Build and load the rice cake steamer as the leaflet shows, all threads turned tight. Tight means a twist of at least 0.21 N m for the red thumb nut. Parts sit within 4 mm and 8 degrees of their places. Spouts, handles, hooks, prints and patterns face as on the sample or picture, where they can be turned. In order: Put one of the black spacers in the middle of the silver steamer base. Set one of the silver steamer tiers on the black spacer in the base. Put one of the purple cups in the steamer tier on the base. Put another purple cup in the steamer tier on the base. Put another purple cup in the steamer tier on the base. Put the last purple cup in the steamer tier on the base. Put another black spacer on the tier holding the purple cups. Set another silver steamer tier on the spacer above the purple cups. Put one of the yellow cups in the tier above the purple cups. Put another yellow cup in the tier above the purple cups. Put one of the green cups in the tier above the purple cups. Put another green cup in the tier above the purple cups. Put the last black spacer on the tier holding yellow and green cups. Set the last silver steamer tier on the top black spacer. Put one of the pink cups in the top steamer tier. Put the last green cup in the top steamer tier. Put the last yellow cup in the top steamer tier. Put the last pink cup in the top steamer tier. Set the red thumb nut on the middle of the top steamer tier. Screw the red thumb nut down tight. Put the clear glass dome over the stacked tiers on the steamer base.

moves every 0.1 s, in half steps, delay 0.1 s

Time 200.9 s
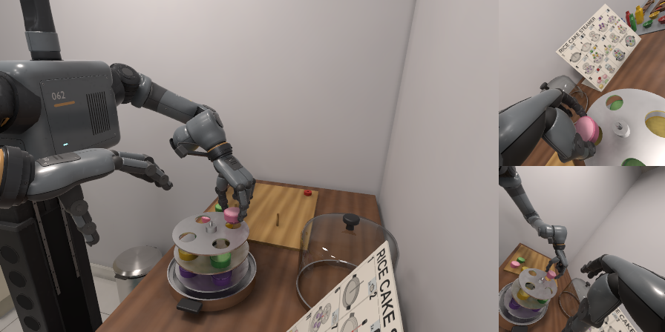C521 R455557350535587536560450562096t517487622i529606623m506607625r482607621e355577335 L493596413501600499422501563028t517485624i526427625m506455563r486457557e460561519

L499506502
L498514499
L498516499
L498516499
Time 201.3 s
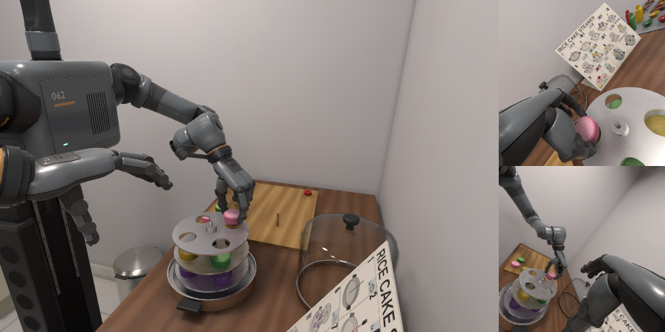C521 R455557350535587536560450562096t517487622i529606623m506607625r482607621e355577335 L492598413501600499422501563028t517486624i526427625m506455563r486457557e460562519

L500514500
L499510502
hold
hold
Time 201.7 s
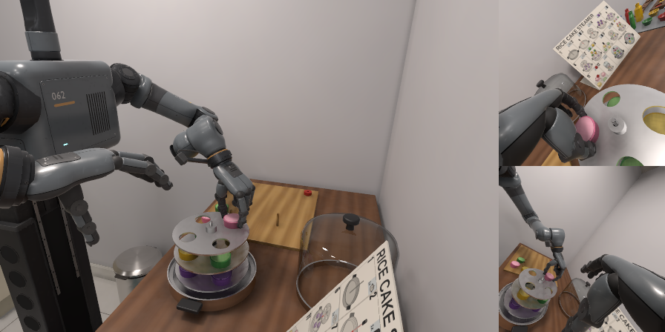C521 R455557350535587536560450562096t517487622i529606623m506607625r482607621e355577335 L492600413501600499422501563028t517486624i526427625m506455563r486457557e459563520

hold
Lt501494499i500506499
L501500498t499500500i500501500
Lt500501500i500499500
Lt500501500i500498500
Lt500502500i500498500
Lt500503500i500497500
